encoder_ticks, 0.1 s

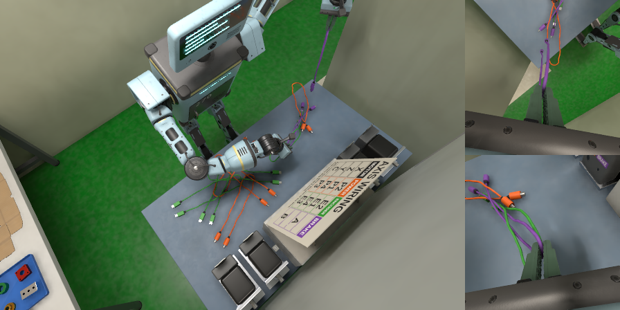R joints 93 10 -83 86 75 -52 -8, 502 138 86, 11 63 -77, 99 -17 0, 6. L joints 44 124 -2 100 124 -106 -48, 303 520 423, -2 3 -100, -82 -58 0, 5. Torso joints 440. Base. Camera 807 -381 1198, -37 23 -90, 64 76 -7
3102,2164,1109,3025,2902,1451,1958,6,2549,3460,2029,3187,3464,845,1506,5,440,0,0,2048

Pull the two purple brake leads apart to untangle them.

3102,2164,1109,3026,2900,1452,1959,0,2549,3460,2029,3187,3465,844,1506,0,440,0,0,2048
